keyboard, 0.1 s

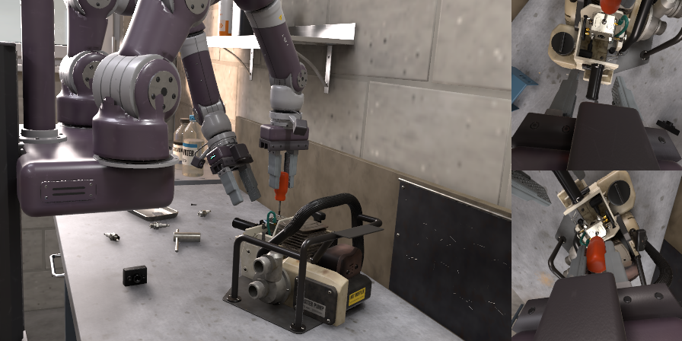R 70 268 1213, 0 100 0, 89 0 46, 25. L -5 321 1278, 43 82 -38, -66 0 -75, 50. Base. Camera 1394, 1 20 98, 100 -5 0

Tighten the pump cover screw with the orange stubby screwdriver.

R> d1 e12 x25
